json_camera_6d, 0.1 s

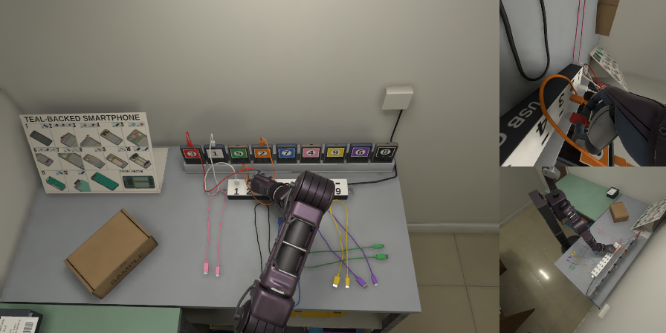R 37 35 1348, 3 -47 88, -100 0 3, 6, tips 15 26 91, 15 51 92, 6 38 55, -9 35 48, -18 34 44. Base. Camera 1240, -8 -52 -85
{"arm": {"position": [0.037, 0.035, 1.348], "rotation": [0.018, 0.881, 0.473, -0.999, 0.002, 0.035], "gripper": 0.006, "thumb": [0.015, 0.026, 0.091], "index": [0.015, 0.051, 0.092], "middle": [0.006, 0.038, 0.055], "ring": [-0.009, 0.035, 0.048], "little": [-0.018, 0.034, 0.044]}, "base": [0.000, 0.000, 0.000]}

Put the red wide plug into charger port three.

{"arm": {"position": [0.039, 0.038, 1.354], "rotation": [0.018, 0.878, 0.479, -0.999, 0.001, 0.034], "gripper": 0.000, "thumb": [0.015, 0.029, 0.089], "index": [0.016, 0.047, 0.090], "middle": [0.006, 0.038, 0.055], "ring": [-0.009, 0.035, 0.048], "little": [-0.017, 0.034, 0.044]}, "base": [0.000, 0.000, 0.000]}
